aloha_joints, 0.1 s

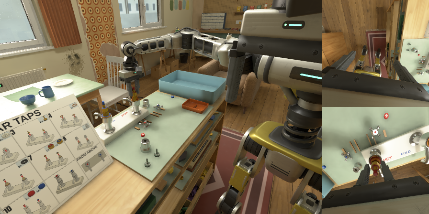R joints 57 102 -62 84 -83 86 -113, 287 -618 167, 0 0 -100, 99 12 0, 32. L joints 132 10 -101 78 -50 96 -114, 404 -1 390, 0 0 -100, 0 -100 0, 110. Torso joints 467. Base. Camera 649 60 513, -53 -68 -50, -78 63 -4
[2.296, 0.171, -1.763, 1.357, -0.864, 1.678, -1.986, 1.00, 0.991, 1.785, -1.083, 1.473, -1.449, 1.500, -1.975, 0.29, 0.467, 0.000, 0.000, 0.000]

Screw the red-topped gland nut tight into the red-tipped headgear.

[2.297, 0.171, -1.763, 1.356, -0.864, 1.678, -1.987, 1.00, 1.073, 1.777, -1.141, 1.474, -1.469, 1.519, -2.418, 0.29, 0.467, 0.000, 0.000, 0.000]
